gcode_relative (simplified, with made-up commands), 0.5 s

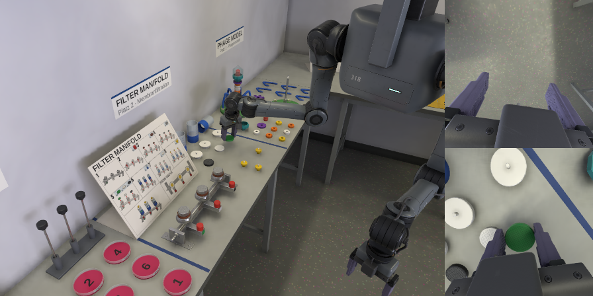R 203 -590 51, -3 -20 -98, -99 16 0, 48. L 438 274 61, 0 0 -100, 0 -100 0, 94. Base. Camera 1116 437 904, -54 -63 -56, -76 65 0

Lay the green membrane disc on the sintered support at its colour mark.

T1 G91 G1 X92.6 Y60.7 Z40.4 A0.9 B-0.2 C11.6 S39.1
